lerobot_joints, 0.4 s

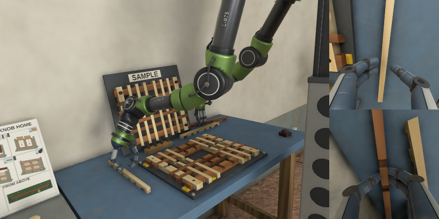R joints 3 23 43 -25 -31 -143, 630 -278 22, 0 0 -100, -92 39 0, 11, tips 0 -14 144, 12 14 146, -12 14 146. L joints 13 8 71 -40 -68 -98, 495 386 50, 0 0 -100, 13 99 0, 24, tips 0 21 145, 12 -20 146, -12 -20 146. Torso joints 784. Base. Camera -251 863 494, 70 -67 -25, -70 -70 -8
{"right_j1.pos": 3.5, "right_j2.pos": 23.3, "right_j3.pos": 43.4, "right_j4.pos": -24.8, "right_j5.pos": -30.6, "right_j6.pos": -143.2, "right_grip.pos": 8, "right_thumb_x.pos": 0.0, "right_thumb_y.pos": -13.6, "right_thumb_z.pos": 144.4, "right_index_x.pos": 11.5, "right_index_y.pos": 13.9, "right_index_z.pos": 146.2, "right_middle_x.pos": -11.5, "right_middle_y.pos": 14.0, "right_middle_z.pos": 146.2, "left_j1.pos": 13.2, "left_j2.pos": 7.6, "left_j3.pos": 71.0, "left_j4.pos": -40.4, "left_j5.pos": -68.1, "left_j6.pos": -98.4, "left_grip.pos": 19, "left_thumb_x.pos": 0.0, "left_thumb_y.pos": 21.1, "left_thumb_z.pos": 145.2, "left_index_x.pos": 11.5, "left_index_y.pos": -19.8, "left_index_z.pos": 146.4, "left_middle_x.pos": -11.5, "left_middle_y.pos": -20.1, "left_middle_z.pos": 146.2, "t1.pos": 784.0, "forward.pos": 0.0, "left.pos": 0.0, "turn_left.pos": 0.0}

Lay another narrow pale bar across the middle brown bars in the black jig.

{"right_j1.pos": 8.2, "right_j2.pos": 14.2, "right_j3.pos": 61.1, "right_j4.pos": -21.8, "right_j5.pos": -39.3, "right_j6.pos": -146.1, "right_grip.pos": 0, "right_thumb_x.pos": 0.0, "right_thumb_y.pos": 0.6, "right_thumb_z.pos": 137.9, "right_index_x.pos": 11.5, "right_index_y.pos": 1.9, "right_index_z.pos": 141.4, "right_middle_x.pos": -11.5, "right_middle_y.pos": 2.1, "right_middle_z.pos": 141.3, "left_j1.pos": 13.3, "left_j2.pos": 7.6, "left_j3.pos": 71.1, "left_j4.pos": -40.4, "left_j5.pos": -68.1, "left_j6.pos": -98.4, "left_grip.pos": 19, "left_thumb_x.pos": 0.0, "left_thumb_y.pos": 20.5, "left_thumb_z.pos": 145.2, "left_index_x.pos": 11.5, "left_index_y.pos": -19.5, "left_index_z.pos": 145.9, "left_middle_x.pos": -11.5, "left_middle_y.pos": -20.2, "left_middle_z.pos": 146.2, "t1.pos": 784.0, "forward.pos": 0.1, "left.pos": 0.1, "turn_left.pos": 0.0}
